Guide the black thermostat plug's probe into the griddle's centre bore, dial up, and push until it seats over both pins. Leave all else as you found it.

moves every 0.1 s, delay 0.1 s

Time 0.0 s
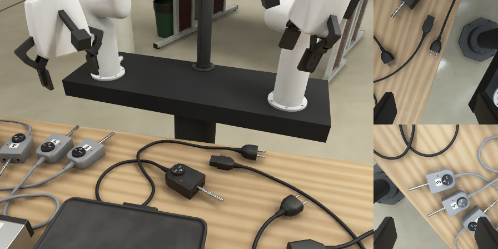C536 R441578396510599487426498433089e423501509 L550564393475597499489498599089e608506492

hold
R507503498498499498500
R518508494496499495500
R531514490493498492500
R541518486490497489500
R545521484488496487500
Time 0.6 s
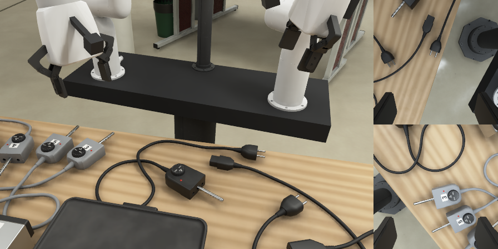C536 R450582393518596481427500431089e423502508 L550564393475597499489498599089e608506492

R546522484487495485500
R541522485487496485500
R538521485486496485500
R535521485486496485500
R531521486486497486500
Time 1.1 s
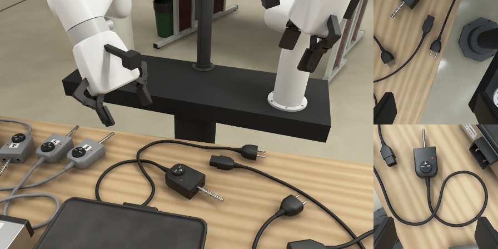C536 R472592385544582464434502425089e422504501 L550564393475597499489498599089e608506492

R527521487487497486500
R525521489487496486500
R518517489488497486500
R513513491489498488500
R510508492491498490500
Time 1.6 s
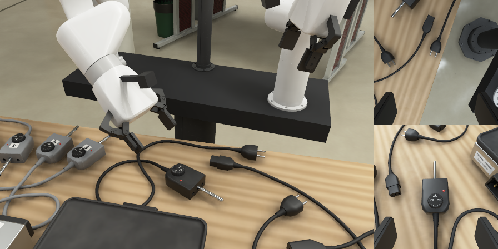C536 R485603379565558451439501420089e399523478 L550564393475597499489498599089e608506492

R507507494493499492500
R504503496496499495500
hold
R501499499499500499500
hold
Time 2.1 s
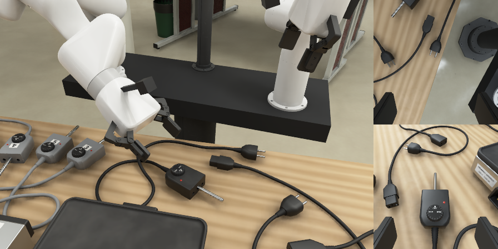C536 R487605378570550449441500419089e389537473 L550564393475597499489498599089e608506492

hold
R505505497
R509512494
R513518491
R514518489
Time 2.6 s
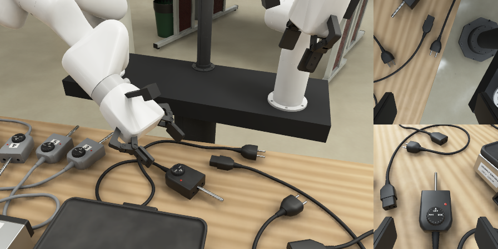C536 R489608376570550449441500419089e390540470 L550564393475597499489498599089e608506492

R516521490
R515520490
R512518491
R509514493
R507510495
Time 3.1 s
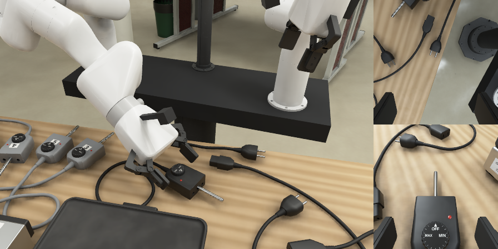C536 R497618371570550449441500419089e396549463 L550564393476597499489498599089e608506492

R505507496
R503503498
hold
hold
hold
R500500500500500500460
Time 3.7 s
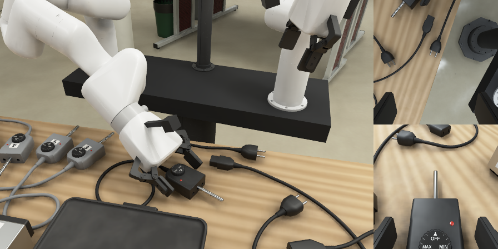C536 R498620369570550449441500420089e398553461 L550564393475597499489498599089e608506492

R500500500500500500460
R500500500500500500460
R500500500500500500460
R500500500500500500460
R500500500500500500490
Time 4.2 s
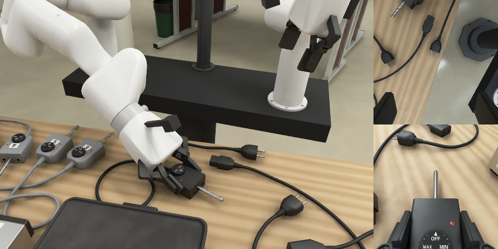C536 R499620370570550449441500419055e398553461 L550564393475597499489498599089e608506492

R500499500500500500490
R499493500500502500490
R498486501500505500500
R497484501500510500500
R495488502500516500500
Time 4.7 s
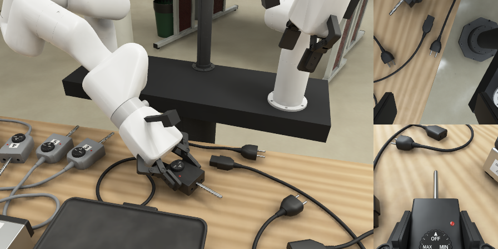C536 R498616370566550444435500424055e397552461 L550564393475597499489498599089e608506492

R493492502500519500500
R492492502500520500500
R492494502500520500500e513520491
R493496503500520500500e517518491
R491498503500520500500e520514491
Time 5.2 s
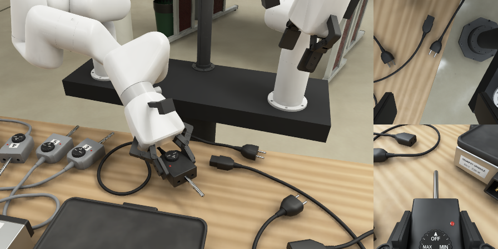C536 R494613371546550427415501447055e399561458 L550564393475597499489498599089e608506492

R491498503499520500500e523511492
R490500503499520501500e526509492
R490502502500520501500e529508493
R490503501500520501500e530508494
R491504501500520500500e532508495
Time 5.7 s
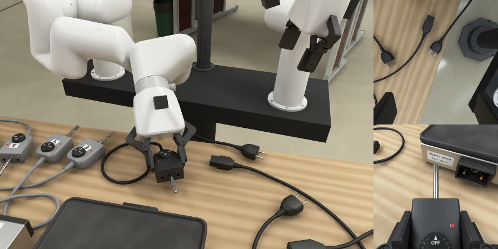C536 R488612372518550415402501479055e410566455 L550564393476597499489498599089e608506492

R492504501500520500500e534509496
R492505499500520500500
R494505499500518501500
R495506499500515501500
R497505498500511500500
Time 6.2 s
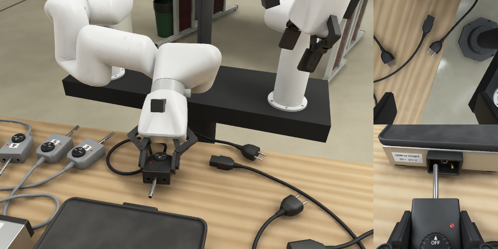C536 R484615372488550414401500514055e428571453 L550564393476597499489498599089e608506492

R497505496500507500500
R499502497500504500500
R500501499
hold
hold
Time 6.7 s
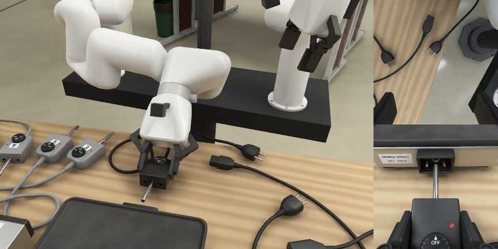C536 R484616371483550415402500520055e432572454 L550564393476597499489498599089e608506492

R499500498506500499500
R499500496512500498500
R498497495513500498500
R500499498510499498500
R500499499506499499500
